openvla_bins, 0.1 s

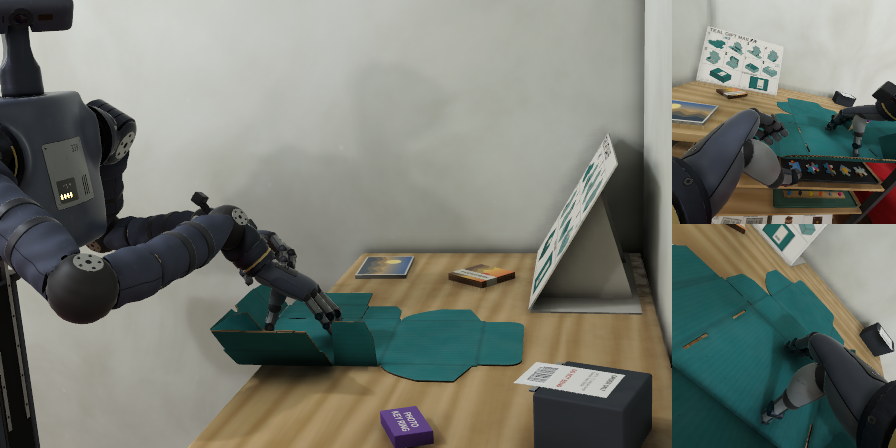R -60 186 1511, 7 97 21, 100 -6 -5, 96, tips 15 -12 123, 21 105 125, 4 106 125, -13 107 122, -28 104 102. L -133 94 1730, 21 70 -68, -94 33 4, 55, tips 15 -10 125, 21 -80 126, 4 -80 125, -12 -80 122, -27 -82 110. Base. Camera 510, -6 -98 -21

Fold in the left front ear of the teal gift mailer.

129 132 129 128 128 127 255 128 128 128 128 128 128 128 128 128 128 128 128 128 128 128 135 138 120 128 128 128 138 128 128 128 128 128 128 128 128 128 128 128 128 128 128 128 128 128 128
